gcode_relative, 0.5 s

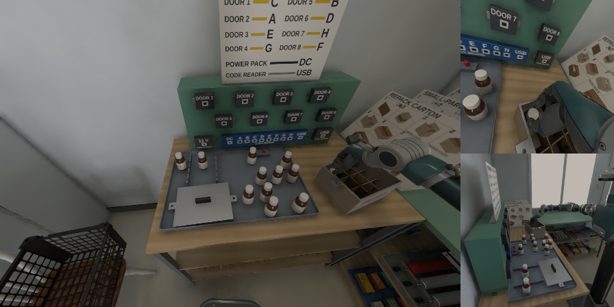R 549 -399 123, 8 25 -97, 93 -37 -2, 18, tips 16 24 124, 16 70 126, 6 45 63, -10 43 56, -22 41 51. Base. Camera 135 -3 579, 73 3 -69, 4 -100 0

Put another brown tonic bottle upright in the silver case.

G91 G1 X8.6 Y56.8 Z19.8 A-16.4 B6.0 C1.9 S25.6
M100 (thumb) -0.9 -4.5 -0.1
M100 (index) -0.6 2.9 0.5
M100 (middle) 0.0 -0.6 8.4
M100 (ring) 0.4 -2.0 5.2
M100 (little) -0.5 -2.3 5.4
